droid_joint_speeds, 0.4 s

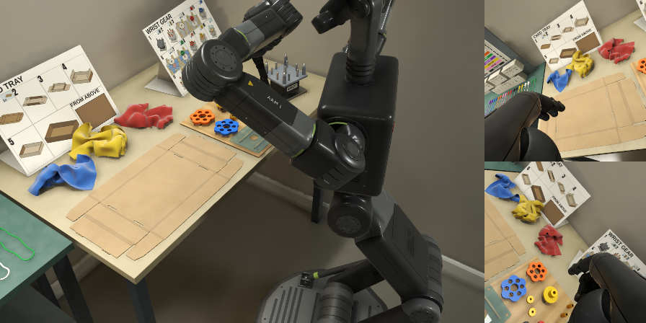R joints 20 143 -16 127 125 -35 20, 344 -368 351, 0 0 -100, 100 0 0, 72, tips 15 -12 123, 15 105 124, 6 44 75, -11 40 71, -22 39 64. L joints 129 8 -81 115 -85 98 -73, 296 -60 386, 0 0 -100, -100 0 0, 96, tips 15 12 123, 21 -106 124, 4 -106 125, -13 -107 122, -28 -104 102. Torso joints 324. Base. Camera -34 1056 1069, 23 -74 -64, -96 -27 -3

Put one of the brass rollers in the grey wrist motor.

[0.04, -0.01, -0.10, 0.01, -0.06, 0.02, 0.03, 0.25, 0.000, 0.000, 0.000, 0.000, 0.000, 0.000, 0.000, 0.000, 0.000, 0.002, 0.001, -0.003, 0.001, -0.001, 0.000, 0.00, 0.00, 0.00, 0.00, 0.00, 0.00, 0.00, 0.00, 0.000, 0.000, 0.000, 0.000, 0.000, 0.000, 0.000, 0.000, 0.000, 0.000, 0.000, 0.000, 0.000, 0.000, 0.000, 0.000, 0.000, 0.000, 0.000]
